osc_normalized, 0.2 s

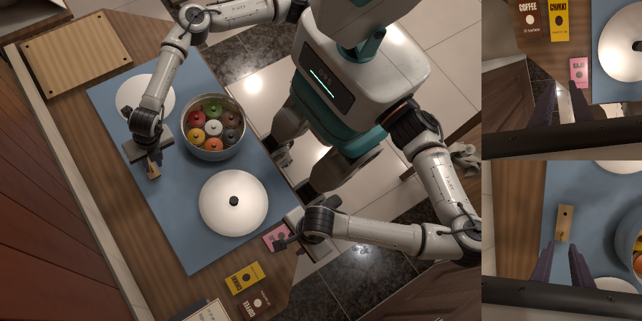R 616 -138 104, 7 0 -100, -100 6 -7, 28. L 420 291 153, 0 0 -100, 0 -100 0, 28. Base. Camera 712 334 1259, -26 -27 -93, -82 57 6

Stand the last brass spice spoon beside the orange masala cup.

[0.011, -0.074, -0.107, 0.000, 0.000, 0.000, 0.57, 0.000, 0.000, 0.000, 0.000, 0.000, 0.000, 0.56, 0.000, 0.000, 0.000]
